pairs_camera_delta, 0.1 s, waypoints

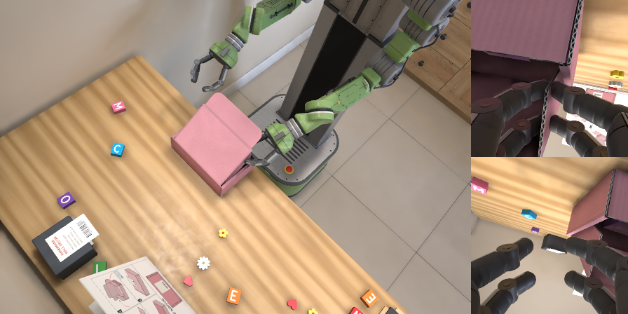R -110 -233 1221, -65 76 9, 76 64 10, 28, tips 18 -22 147, 18 22 146, -18 22 146, -18 -22 147. L 37 5 1170, -83 54 15, 52 84 -13, 0, tips 18 6 145, 18 -6 146, -18 -7 146, -18 6 145. Base. Camera 1140, 13 -44 -89

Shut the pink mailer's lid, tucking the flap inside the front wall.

R: position x=+3 y=-2 z=-3 rotation rx=+3.5 ry=-3.9 rz=-0.7 grip=-1 thumb thumb_x=+0 thumb_y=+0 thumb_z=+0 index index_x=+0 index_y=+0 index_z=+0 middle middle_x=+0 middle_y=-1 middle_z=+0 ring ring_x=+0 ring_y=+0 ring_z=+0 | L: position x=+0 y=+0 z=+0 rotation rx=+0.0 ry=-0.4 rz=-0.4 thumb thumb_x=+0 thumb_y=-20 thumb_z=-11 index index_x=+0 index_y=+33 index_z=-23 middle middle_x=+0 middle_y=+36 middle_z=-27 ring ring_x=+0 ring_y=-27 ring_z=-17 | base forward=+0 left=+0 turn_left=+0.0
